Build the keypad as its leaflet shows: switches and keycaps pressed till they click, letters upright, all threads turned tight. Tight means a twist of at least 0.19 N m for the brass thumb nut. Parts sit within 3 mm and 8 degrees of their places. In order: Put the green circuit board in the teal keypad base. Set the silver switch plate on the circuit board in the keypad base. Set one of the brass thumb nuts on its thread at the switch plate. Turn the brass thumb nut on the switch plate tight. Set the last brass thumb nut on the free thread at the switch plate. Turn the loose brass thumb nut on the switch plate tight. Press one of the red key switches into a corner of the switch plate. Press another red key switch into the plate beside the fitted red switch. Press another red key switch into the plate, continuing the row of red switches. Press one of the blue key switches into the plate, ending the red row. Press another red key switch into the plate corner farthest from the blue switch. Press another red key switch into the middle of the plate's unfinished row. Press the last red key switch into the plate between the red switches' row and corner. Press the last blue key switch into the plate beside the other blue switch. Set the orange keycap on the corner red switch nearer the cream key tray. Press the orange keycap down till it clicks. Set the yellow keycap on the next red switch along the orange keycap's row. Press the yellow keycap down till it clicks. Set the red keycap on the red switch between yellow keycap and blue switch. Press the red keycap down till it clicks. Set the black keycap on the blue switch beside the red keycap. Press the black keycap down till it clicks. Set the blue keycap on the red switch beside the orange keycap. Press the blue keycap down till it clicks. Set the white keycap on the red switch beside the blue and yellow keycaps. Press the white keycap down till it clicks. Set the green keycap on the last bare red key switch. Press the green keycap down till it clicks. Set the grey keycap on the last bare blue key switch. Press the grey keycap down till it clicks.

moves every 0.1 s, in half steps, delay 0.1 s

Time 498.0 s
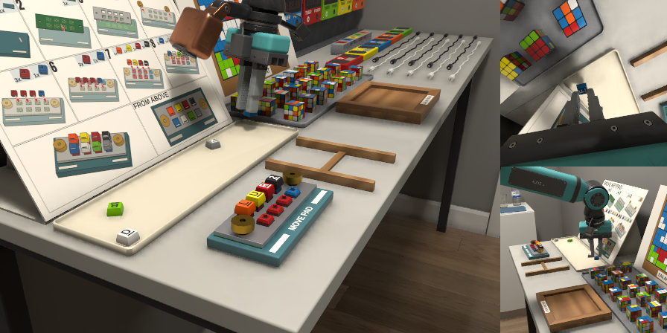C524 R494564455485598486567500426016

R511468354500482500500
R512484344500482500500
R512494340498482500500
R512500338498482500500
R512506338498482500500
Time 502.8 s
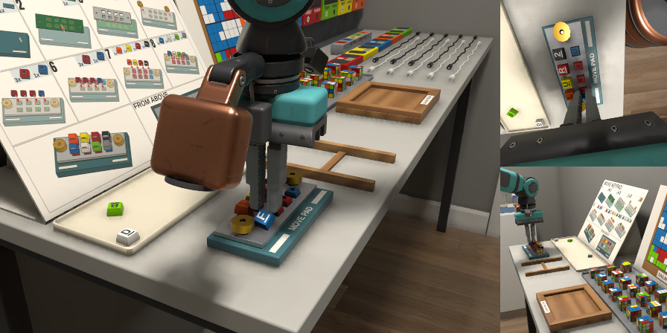C524 R500565369500600500593500463009

R502496500500472500500
R502490500500484500512
hold
hold
hold
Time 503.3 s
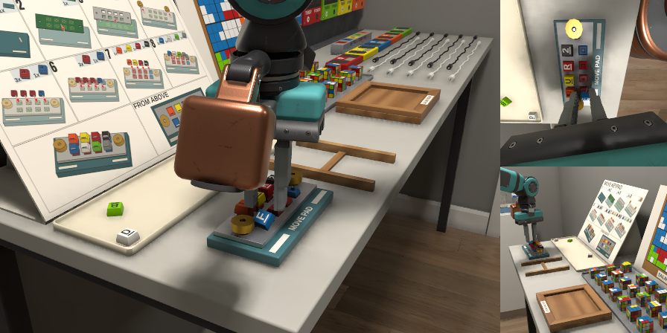C524 R500565369500600500597500474021

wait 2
R502496496496502502500
R499494494492506503500
R499494488482514506500
R497492484475522508500
R496494478469528513500
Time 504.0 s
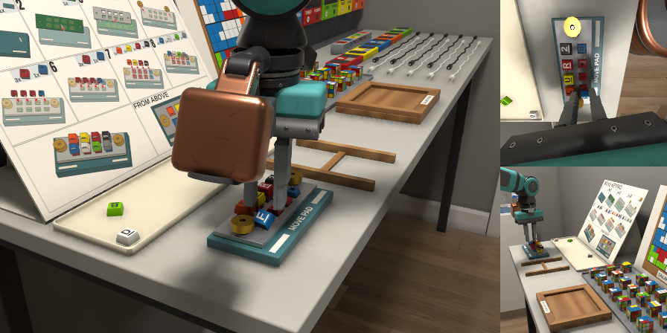C524 R500564368498600495595500470021

R496494478467528515500
R496496482473524512500
R497496488479518510500
R499498492
hold
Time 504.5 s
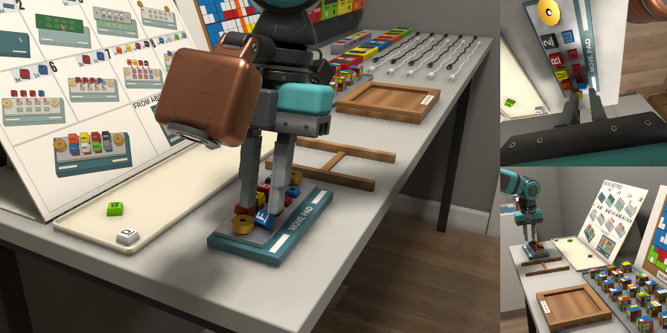C524 R499564365488597477589500455021

hold
hold
R502502500
R502506500
R502508500
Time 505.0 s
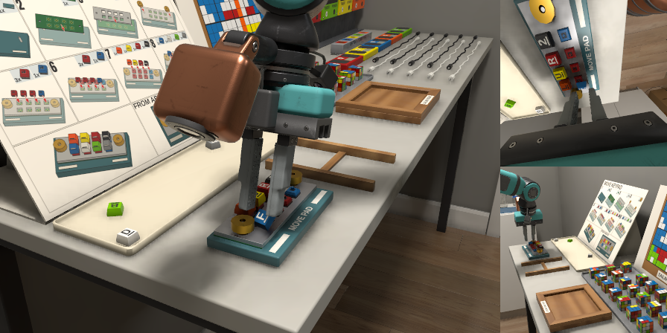C524 R499564364487596476589500454021

R502508500
hold
R502504500
hold
hold
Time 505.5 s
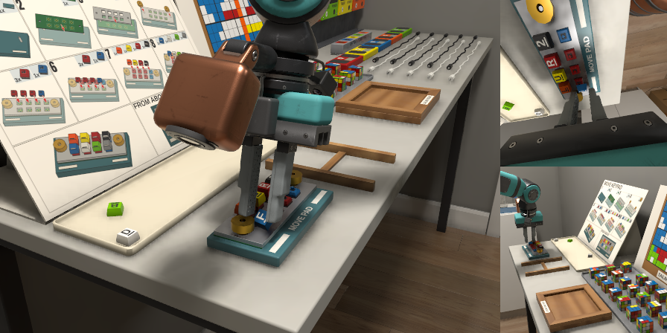C524 R498566364487596476589500454021

hold
hold
R504496500500500500492
hold
hold
R502498500
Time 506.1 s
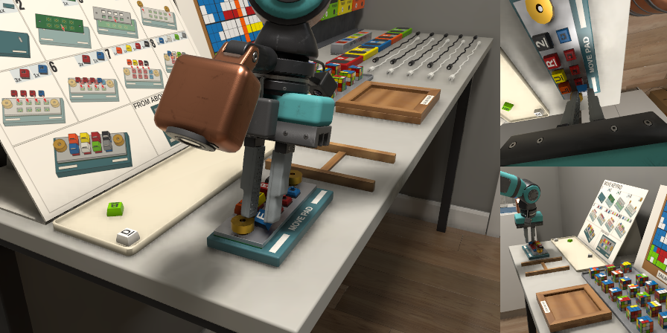C524 R499566364488596476589500454015

R502496500
R502494500
R502488500
R502480500
R502472500
R502468500
R502470500
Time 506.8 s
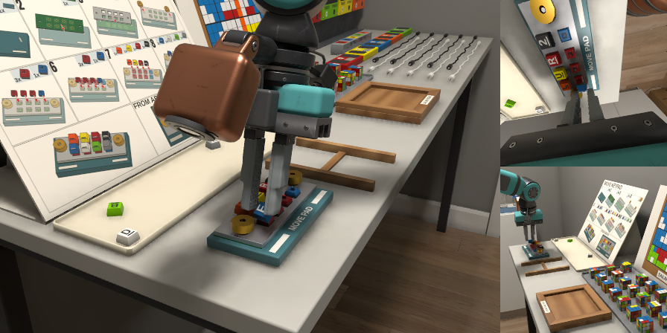C524 R499563364488596476589500454015

R502476500
hold
hold
hold
hold
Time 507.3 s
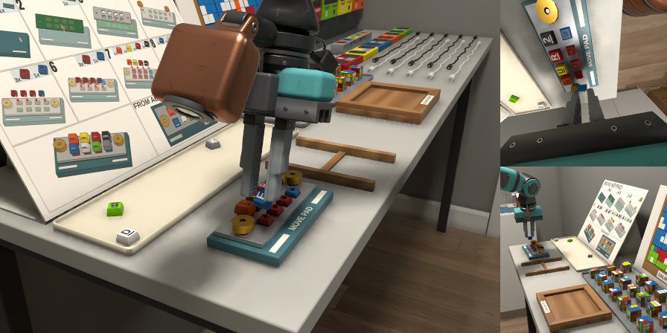C524 R498560364488596476589500454015

R495496507496500502500
R482494518491500507500
R459494536479500512500
R437494554469500517500
R414496574460500522500
R401498585454500524500
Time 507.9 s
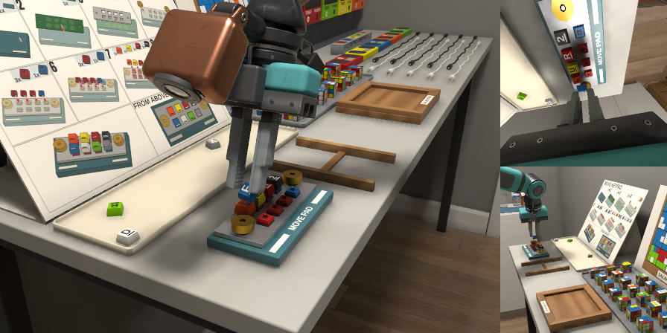C524 R491559370482592465589500454015

R397508588452500526500
R403520583454500524500
R424538567464502519500
R444548551473502514500
R468544529485502509500
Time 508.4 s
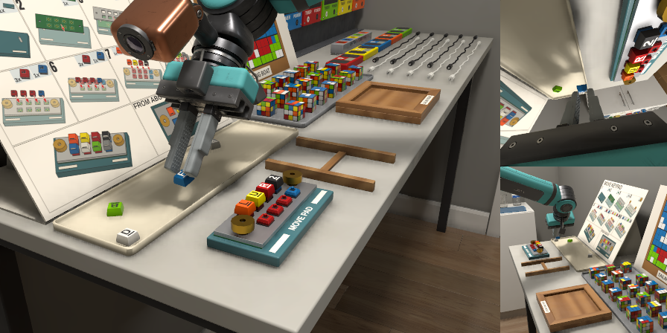C524 R473564386469574440589499454015

R485534513
R496520504
R500512502500500502500
R502506500
R502502500
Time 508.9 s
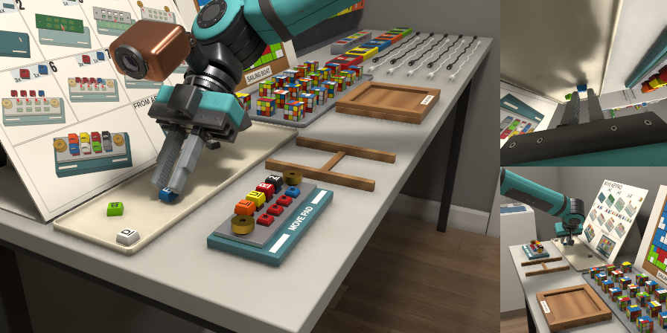C524 R470569389467570436589500453015

hold
hold
R502498500500500500508
hold
hold
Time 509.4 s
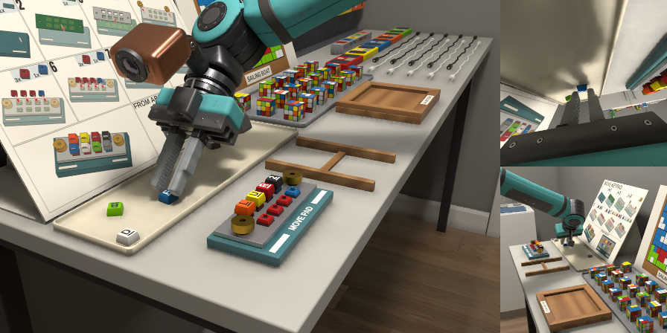C524 R470570389467570436589500454023

hold
R504494500
R504488500
R504478500500498500500
R504464500504488498500
R504450500510474495500
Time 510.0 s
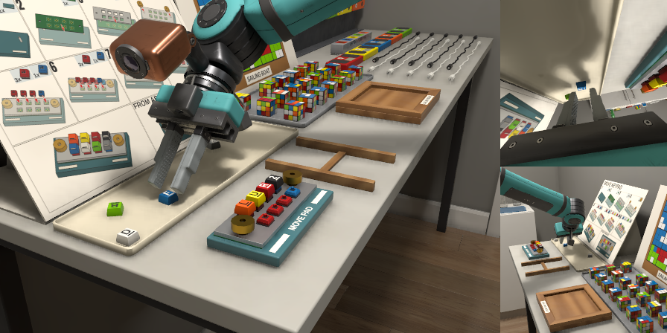C524 R470568389467570436589500454023

R504450500520454494500
R506458499528436494500
R508474499534420495500
R508488499536412497500
R508498501538406499500
